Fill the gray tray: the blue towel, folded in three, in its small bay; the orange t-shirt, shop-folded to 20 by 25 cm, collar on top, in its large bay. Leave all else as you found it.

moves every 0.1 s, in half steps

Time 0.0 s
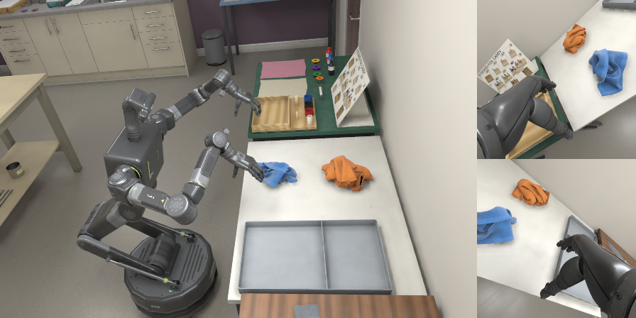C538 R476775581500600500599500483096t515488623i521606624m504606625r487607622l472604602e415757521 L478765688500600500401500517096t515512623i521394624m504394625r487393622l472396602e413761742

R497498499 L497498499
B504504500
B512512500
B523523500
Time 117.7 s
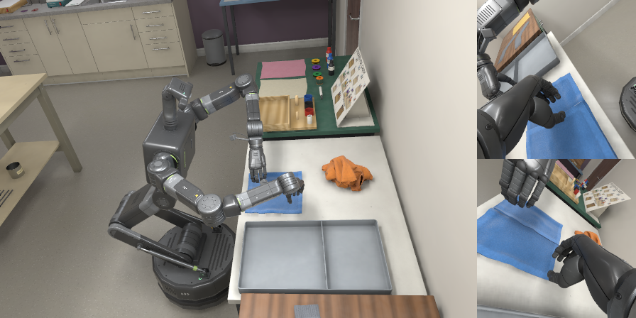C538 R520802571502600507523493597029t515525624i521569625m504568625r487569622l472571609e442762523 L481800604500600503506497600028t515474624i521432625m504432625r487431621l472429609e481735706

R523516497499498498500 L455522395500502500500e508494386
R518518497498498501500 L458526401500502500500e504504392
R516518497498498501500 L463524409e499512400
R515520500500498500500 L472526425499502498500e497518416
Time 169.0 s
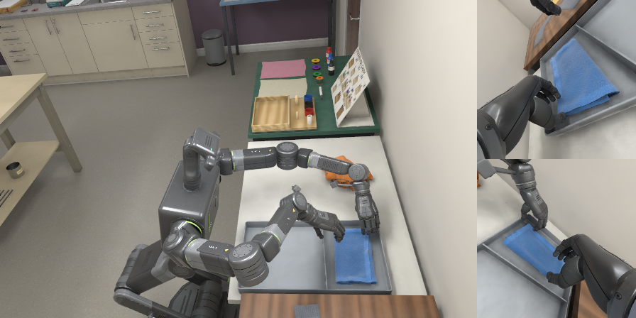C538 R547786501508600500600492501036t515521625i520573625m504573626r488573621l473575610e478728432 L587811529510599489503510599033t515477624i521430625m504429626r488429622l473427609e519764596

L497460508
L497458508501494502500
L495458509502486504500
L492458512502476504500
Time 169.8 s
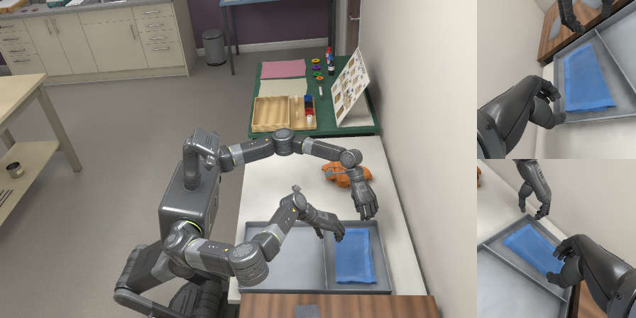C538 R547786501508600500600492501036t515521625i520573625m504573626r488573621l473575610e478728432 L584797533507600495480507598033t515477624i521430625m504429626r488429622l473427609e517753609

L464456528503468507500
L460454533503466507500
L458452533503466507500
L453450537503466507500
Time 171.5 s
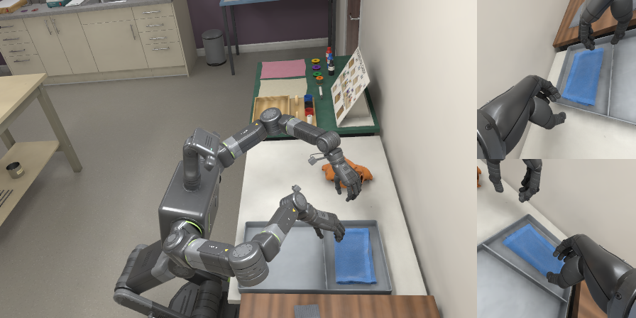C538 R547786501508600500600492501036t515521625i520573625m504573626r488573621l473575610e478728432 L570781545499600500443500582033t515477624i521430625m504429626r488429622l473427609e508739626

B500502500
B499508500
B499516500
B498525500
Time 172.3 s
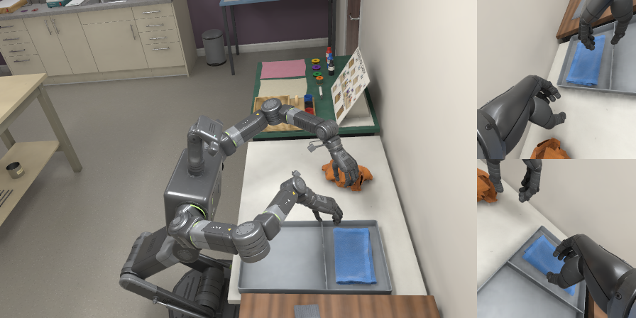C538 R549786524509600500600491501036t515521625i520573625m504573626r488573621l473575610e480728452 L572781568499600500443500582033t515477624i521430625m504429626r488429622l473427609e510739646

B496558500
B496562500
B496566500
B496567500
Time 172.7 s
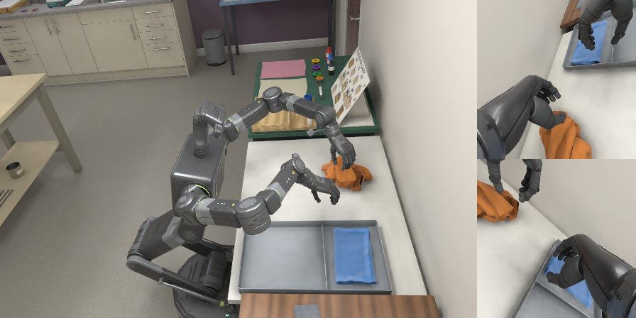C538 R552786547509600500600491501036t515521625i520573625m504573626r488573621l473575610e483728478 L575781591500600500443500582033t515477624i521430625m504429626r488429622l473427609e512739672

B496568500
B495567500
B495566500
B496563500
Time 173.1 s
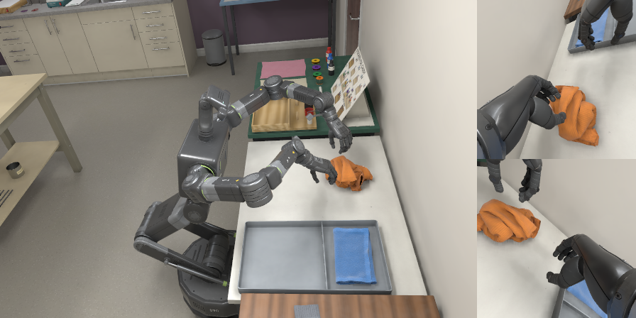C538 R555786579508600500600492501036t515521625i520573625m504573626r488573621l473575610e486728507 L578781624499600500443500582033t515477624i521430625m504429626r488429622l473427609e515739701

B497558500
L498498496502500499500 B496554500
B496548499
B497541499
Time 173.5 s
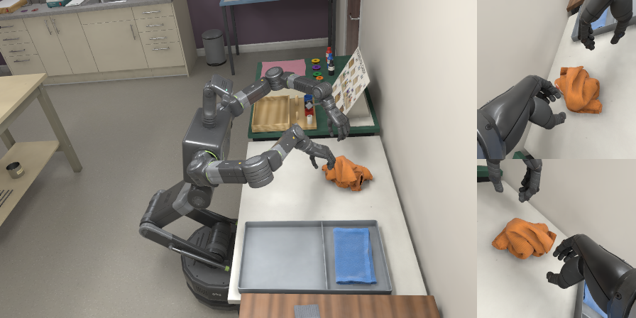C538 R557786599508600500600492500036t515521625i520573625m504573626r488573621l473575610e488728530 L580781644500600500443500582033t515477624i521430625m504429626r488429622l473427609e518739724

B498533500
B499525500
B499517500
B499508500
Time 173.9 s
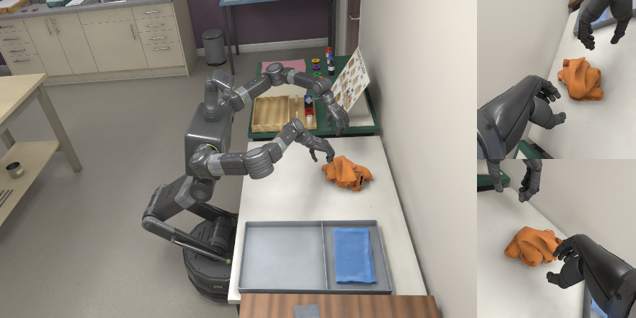C538 R559786611508600500600492500036t515521625i520573625m504573626r488573621l473575610e489728542 L582781656500600500443500582033t515477624i521430625m504429626r488429622l473427609e519739735

hold
hold
hold
hold
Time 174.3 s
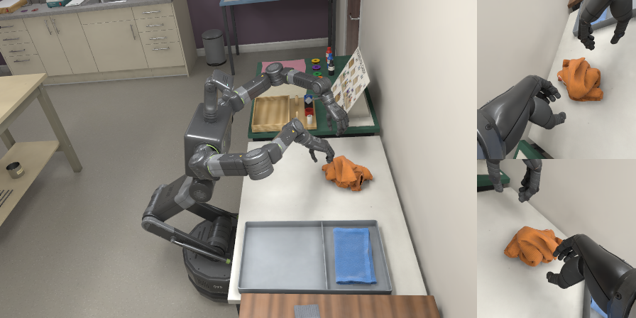C538 R558786611509600500600491500036t515521625i520573625m504573626r488573621l473575610e489728542 L581781655500600500443500582033t515477624i521430625m504429626r488429622l473427609e519739736

hold
hold
hold
hold
R515498489503502501500t500502500i501497501m500498500r500498500l500498500
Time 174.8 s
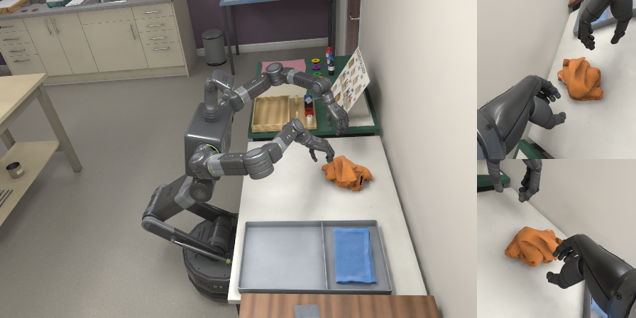C538 R558786611508600500600492500036t515521625i520573625m504573626r488573621l473575610e490728542 L581781655500600500443500582033t515477624i521430625m504429626r488429622l473427609e519739736

R534498479508506503500t500505499i500499500m500498499
R559500464511510506500t499502500i500499500l500499500
R573500456515512509500i500499500m500499500r500499500l500499500
R578500454517512508500e515526504
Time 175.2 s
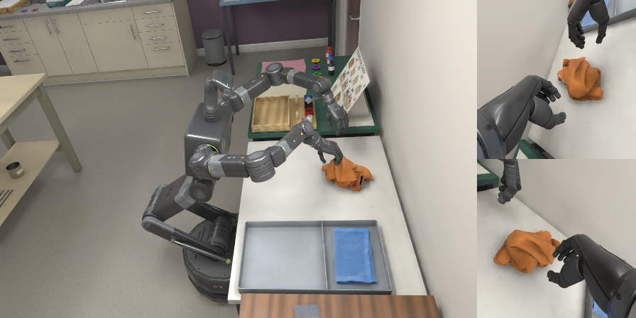C538 R569786605504600506600496494032t515524624i521571625m504571625r488571621l473573610e491732542 L581781655500600500443500582033t515477624i521430625m504429626r488429622l473427609e519739736

R575500457518512507500t500499500e517524510
R570502466517514508500
R566502472517514508500
R562508478516512506500
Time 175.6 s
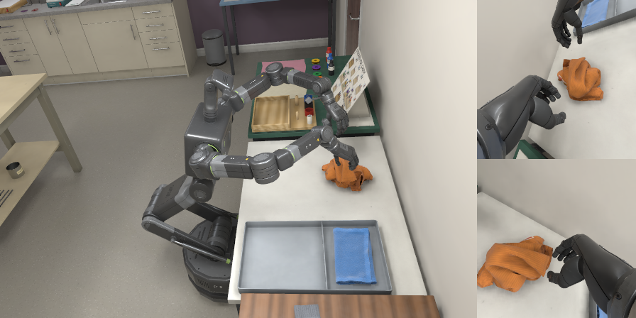C538 R583787599499598518599504485032t515523624i521570626m504570625r488571621l473573610e495737545 L581781655500600500443500582033t515477624i521430625m504429626r488429622l473427609e519739736

R562512482515512504500
R561522485515510504500
R558528488515510504500
R550536490514510503500
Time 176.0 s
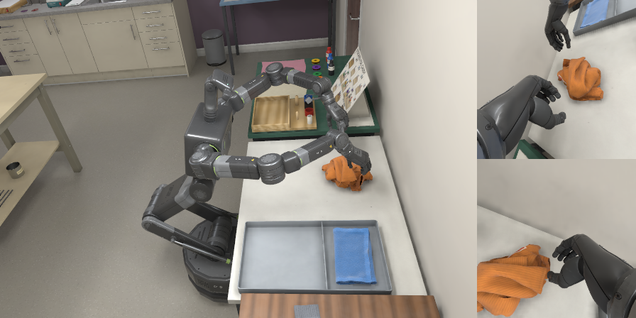C538 R596791596496596528597510479032t515523624i521570626m504570625r488571621l473573610e501744552 L581781655500600500443500582033t515477624i521430625m504429626r488429622l473427609e519739736

R541538493514510503500
R526538495512508502500
R513534499507506501500
R502528504e506514508
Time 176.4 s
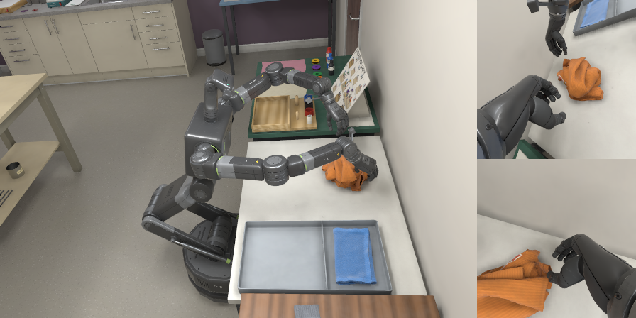C538 R602799595496593536596514475032t515523624i521570626m504570625r488571621l473573610e505751557 L581781655500600500443500582033t515477624i521430625m504429626r488429622l473427609e519739736

R499524507502502499500e505508507
R497524508
R496524510500500500500
R494524511
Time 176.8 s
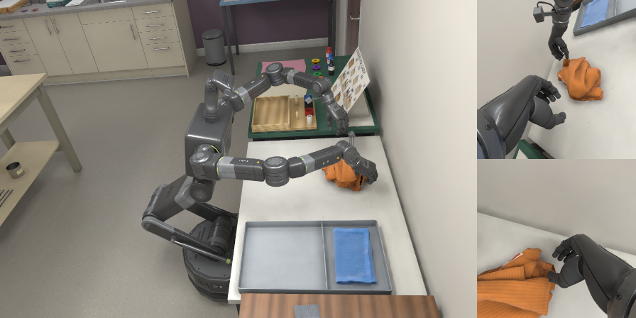C538 R602803597497593537596514474032t515523624i521570626m504570625r488571621l473573610e505753557 L581781655500600500443500582033t515477624i521430625m504429626r488429622l473427609e519739736

R492522512
R491516510
R491510510
R493504505
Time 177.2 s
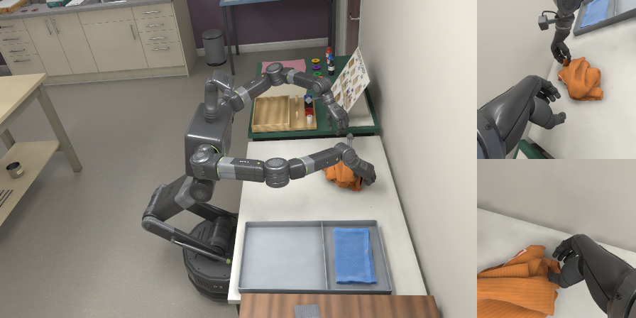C538 R601808600496593536596514474032t515523624i521570626m504570625r488571621l473573610e505754557 L581781655500600500443500582033t515477624i521430625m504429626r488429622l473427609e519739736

hold
hold
R497498499
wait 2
Rt500505500i500494500m500495500r500495500l500496500
hold
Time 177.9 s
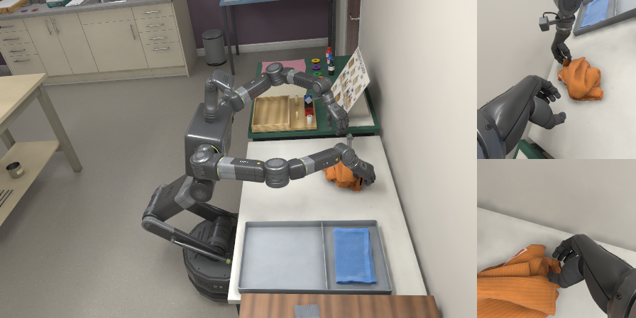C538 R601808600496593536596514474032t515523624i521570626m504570625r488571621l473573610e505754557 L581781655500600500443500582033t515477624i521430625m504429626r488429622l473427609e519739736

Rt500505500i500494500m500494500r500495500l500495500
Rt500504500i500494500m500494500r500495500l500495500
Rt500504500i500494500m500494500r500495500l500495500
Rt500504500i500494500m500494500r500495500l500494500
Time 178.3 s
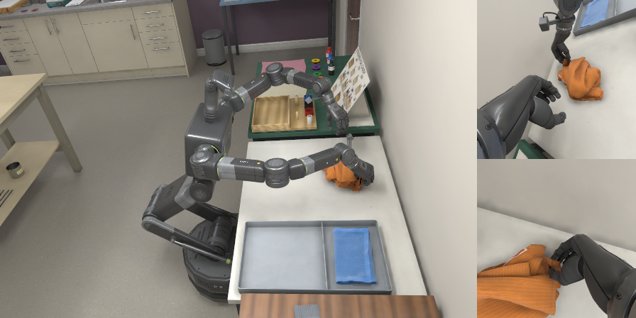C538 R601808600496593536596514474017t515529624i521562626m504562626r488564622l473566610e505754557 L581781655500600500443500582033t515477624i521430625m504429626r488429622l473427609e519739736

Rt500504500i500494500m500494500r500495500l500494500
Rt500504500i500494500m500494500r500495500l500494500
Rt500505500i500493500m500494500r500495500l500494500
Rt500505500i500493499m500494500r500495500l500494500
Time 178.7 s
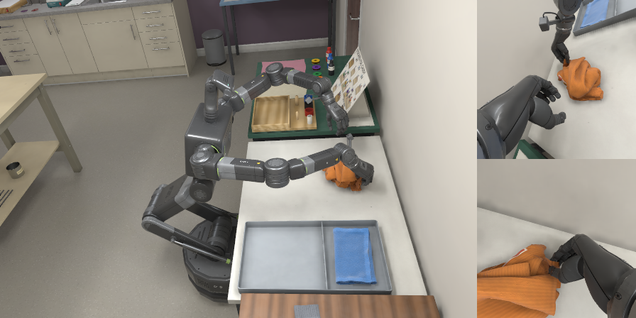C538 R601808600496593536596514474004t515535624i521554626m504554626r488557622l472558610e505754557 L581781655500600500443500582033t515477624i521430625m504429626r488429622l473427609e519739736

Rt500505500i500493498m500494499r500495500l500494500
Rt500505500m500494500r500495500l500494499
Rt500506500r500495500l500495499
Rt500508499r500495500
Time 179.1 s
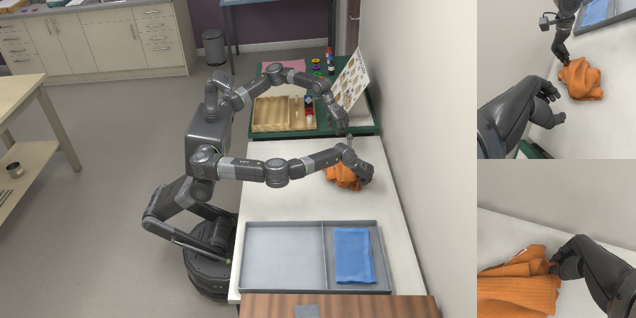C538 R601808600496593536596514474000t515537625i522550625m503549626r487551622l472551609e505754557 L581781655500600500443500582033t515477624i521430625m504429626r488429622l473427609e519739736

Rt502516494i499492497m501495497
Rt503529487i498485494m501491495
Rt505538480i497479490m502489493
hold
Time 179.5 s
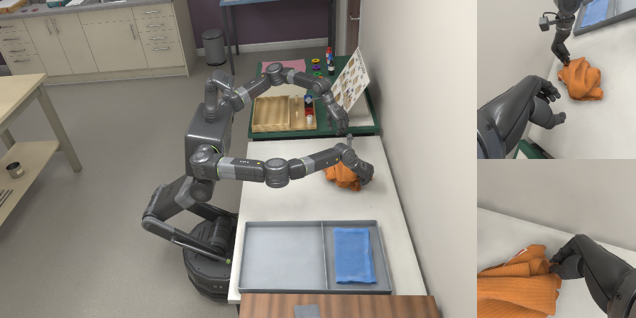C538 R601808600496593536596514474000t514540625i521550626m502547626r487547622l472549609e505754557 L581781655500600500443500582033t515477624i521430625m504429626r488429622l473427609e519739736

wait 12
R497498499
hold
hold
R496492500497500499500 L496498502
R496484502495498498500 L496496506
R494472502491498495500 L494496511
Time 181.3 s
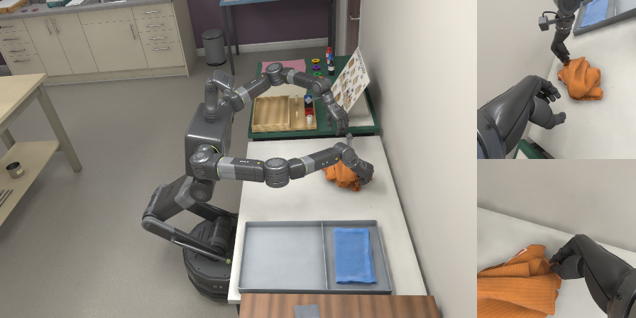C538 R601808600497593535596513474000t514540625i521550626m502547626r487547622l472549609e505753557 L581781656500600500443500582033t515477624i521430625m504429626r488429622l473427609e519739736

R494464502490496491500 L493494514
R492458501488496492500 L492494517
R492452501488496492500 L493492518
R490450502488498492500 L493492518
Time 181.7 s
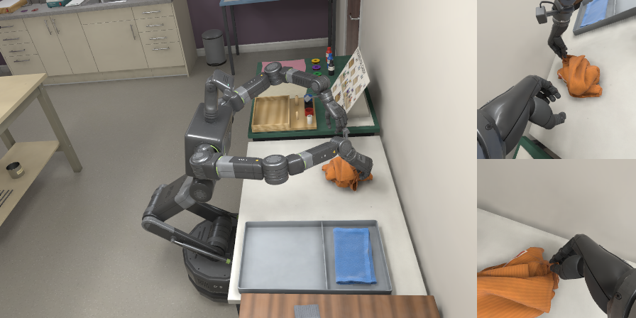C538 R600801600500596528597507476000t514540625i521550626m502547626r487547622l472549609e504748556 L580780659500600500443500582033t515477624i521430625m504429626r488429622l473427609e517739739

R490448502488498492500e494464502 L492492521
R487444501487498490500e491460499 L491490524497502499500
R484440504489496489500e487460495 L491488524494504496500
R480434504490498487500 L489488526491506495500
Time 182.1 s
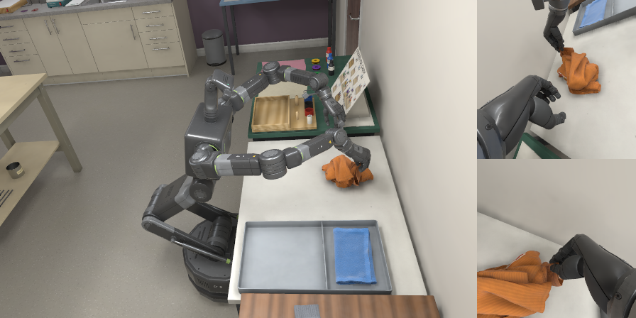C538 R599791600506598520597499477000t514540625i521550626m502547626r487547622l472549609e502740555 L579779663500600499443501582033t515477624i521430625m504429626r488429622l473427609e515740743

R478430505492498486500 L488486529491508495500
R474422505491498484500 L489484535489508494500
R469418504491498484500 L489482535489508494500
R466414508491498484500e476454491 L487480536489508494500
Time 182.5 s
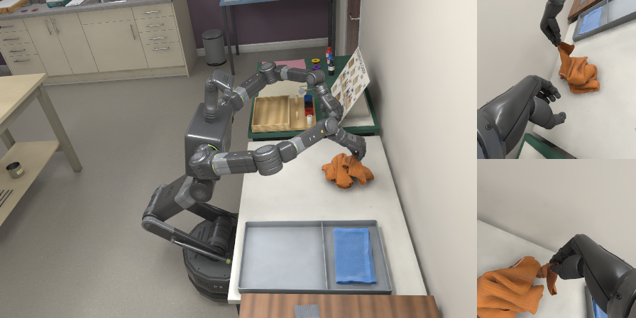C538 R594775601517598513597486479000t514540625i521550626m502547626r487547622l472549609e498732552 L577776670505599491449510585033t515477624i521430625m504429626r488429622l473427609e511744751

R466412506492498486500e473450494 L487478536491508493500
R466412506492498486500e472452497 L486478534491508493500e474510526
R464412507492498486500e472456497 L488476533489508494500e475510524
R464410507491500484500 L489472531489508494500e476510525
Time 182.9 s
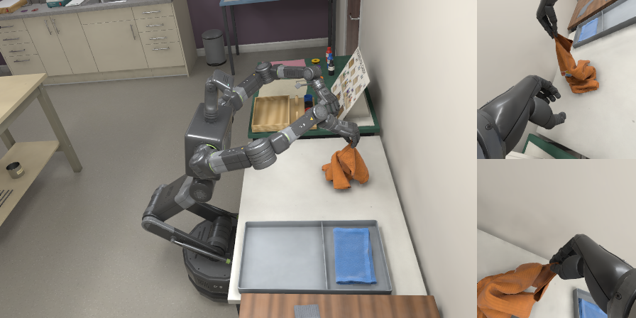C538 R588758603527596508595475482000t514540625i521550626m502547626r487547622l472549609e492722550 L575772677509598484454519587033t515477624i521430625m504429626r488429622l473427609e505746757

R464412507491500484500 L487476530489508494500e479510522
R466416506491500484500 L487476525489508494500
R467416505491500484500 L488472523489506494500
R467420503493500483500 L486474519490504496500
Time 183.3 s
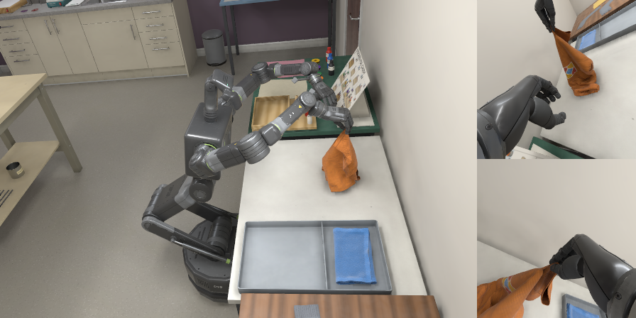C538 R582741604537593502592464483000t514541625i521550626m502547626r487547622l472549609e486715550 L573767682512596475459527587033t515477624i521430625m504429626r488429622l473427609e501748761

R467420503494500481500 L486472519490504496500
R467418503493502479500e470466502 L487470516490504496500
R465420504491502480500e470464506 L488468518490504496500
R466418506491502480500e471466508 L487464516489504494500
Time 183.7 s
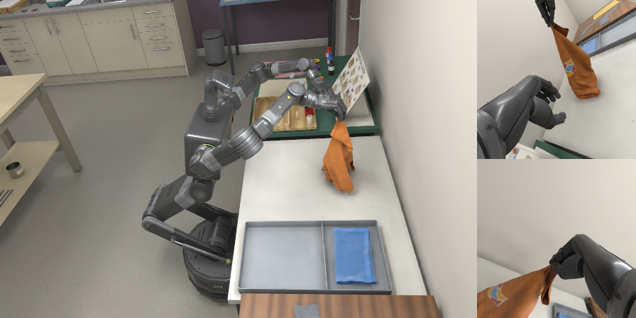C538 R576725605549587497586451485000t514541625i521550626m502547626r487547622l472549609e480708550 L571762686514594468463535586033t515477624i521430625m504429626r488429622l473427609e497749764

R466420506494502481500e474472505 L486464517487504495500
R467420503494502481500e475474507 L487464514488504497500
R465420504493502479500e475474507 L488462514490506496500
R465422504493502479500e475476508 L488460512490506496500
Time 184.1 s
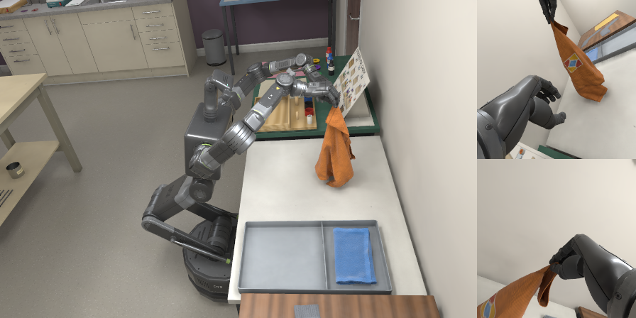C538 R571712606559581493579441486000t514541625i521550626m502547625r487547622l472549609e475703550 L569756688515591461466542584033t515477624i521430625m504429626r488429622l473427609e495750766

R467422503493502479500 L487460510489504494500
R471436504493502483500e489488505 L488468507490502496500
R479452502495502489500e503500501 L491474504492502497500
R489476500498502494500e507504501
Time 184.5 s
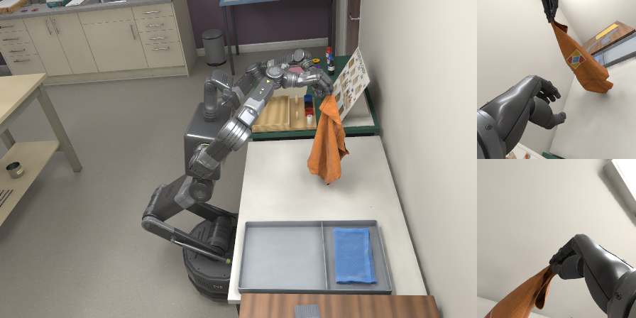C538 R565697607569571488570430488000t514541625i521550626m502547625r487547622l472549609e472700551 L567749690517587453470550581033t515477624i521430625m504429626r488429622l473427609e493750767

R497490497
hold
hold
hold
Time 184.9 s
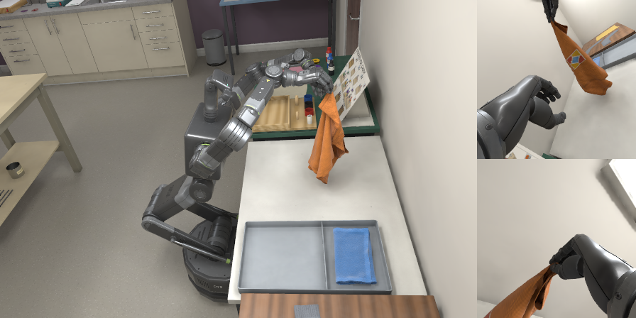C538 R566696607569571487570430488000t514541625i521550626m502547625r487547622l472549609e472700551 L567748690517587453470550581033t515477624i521430625m504429626r488429622l473427609e493750767

R495498498
hold
hold
L498496496
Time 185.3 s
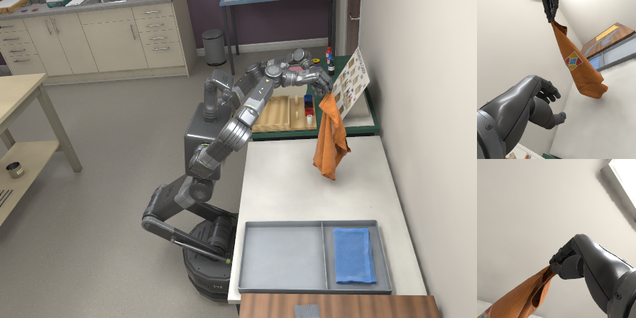C538 R565696607569571488570429488000t514541625i521550626m502547625r487547622l472549609e472700551 L567748690517587453470550581033t515477624i521430625m504429626r488429622l473427609e493750767

hold
hold
hold
L497498499
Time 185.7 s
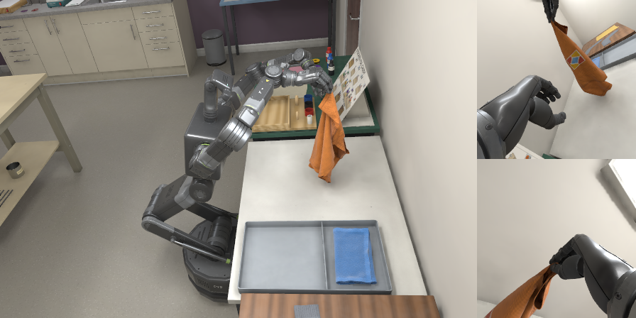C538 R565696607569571488570429488000t514541625i521550626m502547625r487547622l472549609e472700551 L567748690517587453470550581033t515477624i521430625m504429626r488429622l473427609e493750767

hold
hold
hold
hold
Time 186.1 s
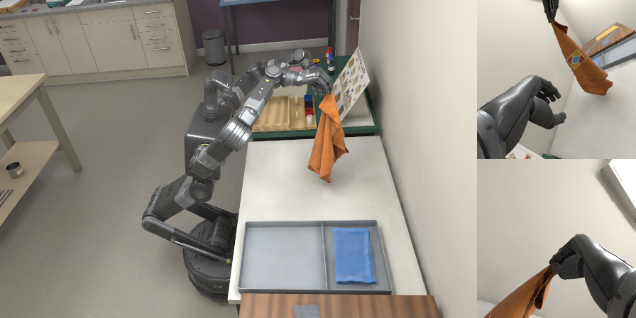C538 R565696607569571488570429488000t514541625i521550626m502547625r487547622l472549609e472700551 L567748690517587453470550581033t515477624i521430625m504429626r488429622l473427609e493750767

hold
hold
hold
hold
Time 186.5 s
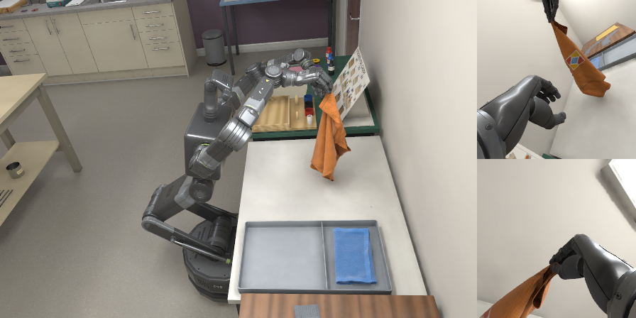C538 R565696607569571488570429488000t514541625i521550626m502547625r487547622l472549609e472700551 L567748690517587453470550581033t515477624i521430625m504429626r488429622l473427609e493750767

hold
hold
hold
hold
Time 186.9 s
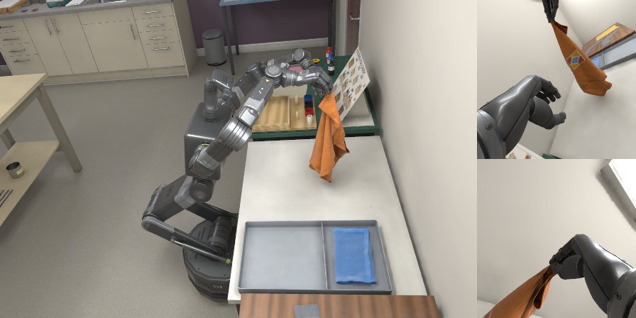C538 R565696607569571488570429488000t514541625i521550626m502547625r487547622l472549609e472700551 L567748690517587453470550581033t515477624i521430625m504429626r488429622l473427609e493750767

hold
hold
hold
hold
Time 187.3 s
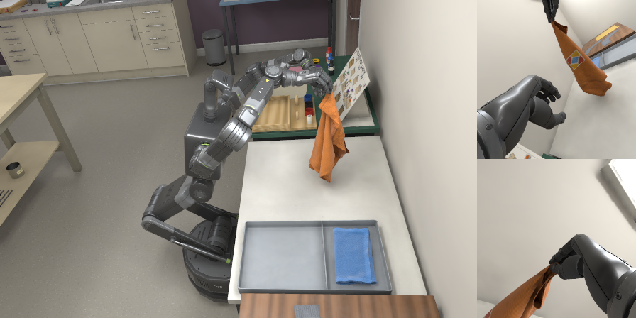C538 R565696607569571488570429488000t514541625i521550626m502547625r487547622l472549609e472700551 L567748690517587453470550581033t515477624i521430625m504429626r488429622l473427609e493750767

hold
hold
hold
hold
R497496497502494499500 L497502493500498504500t500502500i500498500m500498500r500498500l500498500
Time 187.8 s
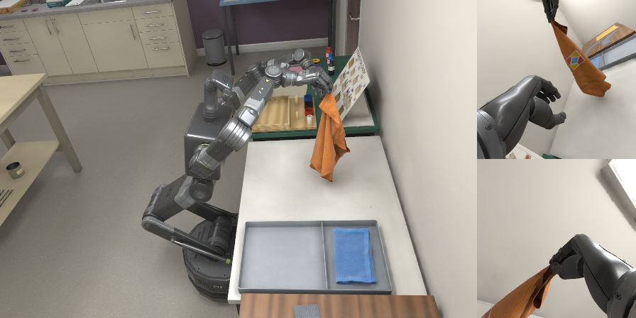C538 R565696607569571488570429488000t514541625i521550626m502547625r487547622l472549609e472700551 L567748690517587453470550581033t515477624i521430625m504429626r488429622l473427609e493750767

R498496496502488499500 L497506488496496510500t500507500i500492500m500493500r500492500l500493500
R499494494500482500500 L497514482494492516500t500508500i500491500m500492500r500491500l500491500
R499494494500476500500 L498518479492488521500i500494500r500494500l500494500
R499494494500472500500 L497522477491486524500
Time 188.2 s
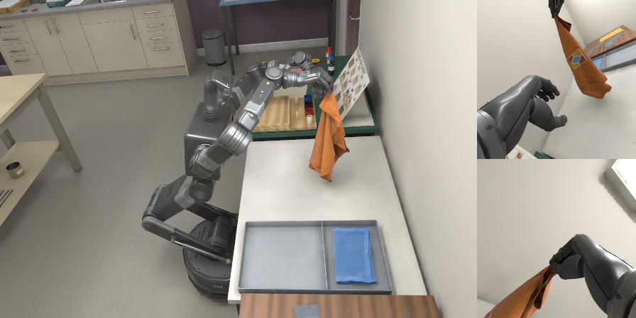C538 R566695607570571496571430495000t514541625i521550626m502547625r487547622l472549609e472703547 L567751687511586450461550578048t515484624i521421625m504422626r487421622l473419609e493751767

R501494493499472498500 L499522477489486524500
R502494495499472498500 L499520477490488522500t500501500
R500494496502472499500 L497520477490488522500
R500494496503472501500 L497522477491488524500
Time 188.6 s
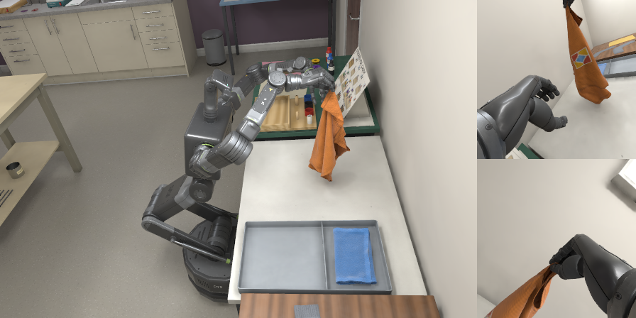C538 R566694607570571507570429508000t514541625i521550626m502547625r487547622l472549609e472709540 L567755683503584445448548571049t515485624i521421625m504421626r487420622l473418609e493752767

R501494493500472500500 L497522477489488524500
R501494493500472500500e501520482 L499522477489488524500
R501494493500474500500 L496522476491488524500
R502494495500474500500 L496522476491486524500
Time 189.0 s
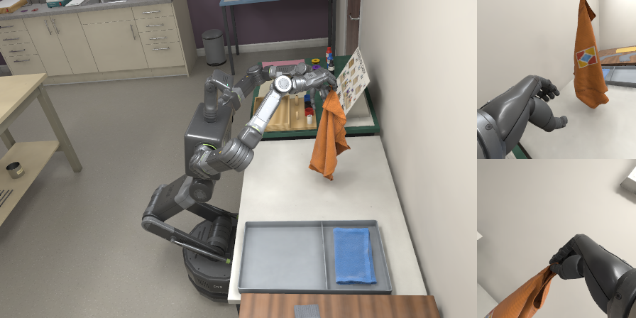C538 R567694606567571522568430522000t514541624i521550626m502547626r487547622l472549609e472713537 L567760678493579439433542562050t515486624i521421625m504421626r487420622l473418609e494753767

R502494495502472499500 L497520477491486524500
R502494495502472499500 L497522477491488524500e500498500
R501492493502472499500 L497522477491488524500e505494496
R502492495499472498500 L497522477490488522500
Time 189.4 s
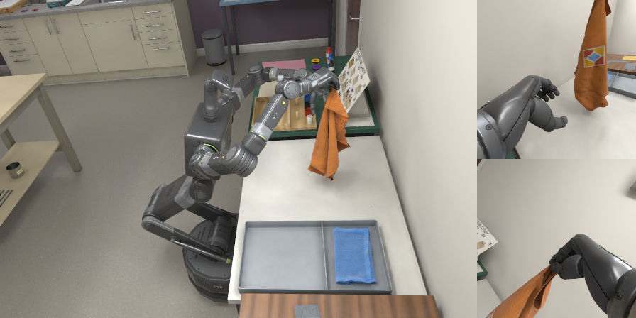C538 R568693606562571534562429534000t514541624i521550626m502547626r487547622l472549609e475718535 L566765674486573432422534552050t515486624i521421625m504421626r487420622l473418609e494753767

R502494495499472498500 L497524477489486524500
R503496497500472500500 L497524477489486524500
R503496497500472500500 L497522477491488524500
R503494497500472500500 L496522476491488524500
